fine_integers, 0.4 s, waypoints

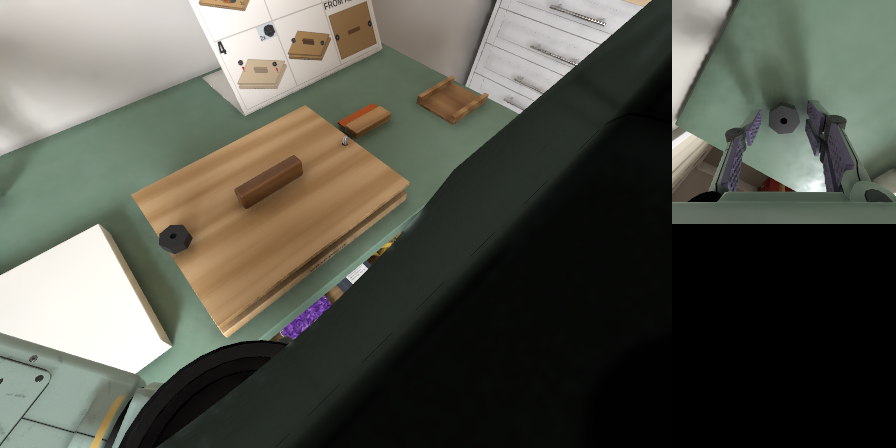R 861 201 26, 0 0 -100, -77 -64 0, 57. Base. Head -41 56. Camera 210 -47 419, 42 -37 -83, -66 -75 0
86089,20142,2640,28449,-13297,45,5726,0,0,0,-7174,9725

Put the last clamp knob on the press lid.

86089,20142,2440,28463,-13297,-64,2922,-5,-17,-1,-7170,9724
